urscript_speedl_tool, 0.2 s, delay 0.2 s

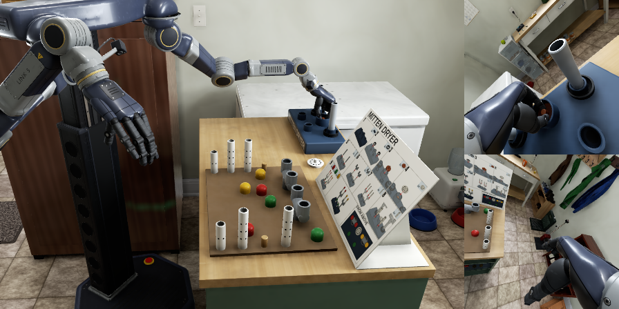R -201 386 733, 0 100 0, 86 0 -52, 96, tips 15 -12 123, 21 106 124, 4 106 125, -13 107 122, -28 104 102. L 379 680 1561, -1 100 0, -100 -1 0, 2, tips 15 -35 124, 16 -57 126, 7 -45 63, -11 -43 56, -22 -42 51. Base. Camera 756, 0 48 88, 100 -1 0

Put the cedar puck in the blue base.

speedl(in_tool([0.000, 0.000, 0.000, 0.00, 0.00, 0.00]), a=5) # right
rq_move(0) # right
set_thumb([0.000, 0.000, 0.000]) # right
set_index([0.000, 0.000, 0.000]) # right
set_middle([0.000, 0.000, 0.000]) # right
set_ring([0.000, 0.000, 0.000]) # right
set_little([0.000, 0.000, 0.000]) # right
speedl(in_tool([0.004, -0.002, -0.005, 0.00, 0.00, 0.00]), a=5) # left
rq_move(248) # left
set_thumb([-0.005, 0.051, 0.011]) # left
set_index([-0.010, -0.056, 0.016]) # left
set_middle([0.000, 0.000, 0.000]) # left
set_ring([0.000, 0.000, 0.000]) # left
set_little([0.000, 0.000, 0.000]) # left
set_base([0.000, 0.000, 0.00])
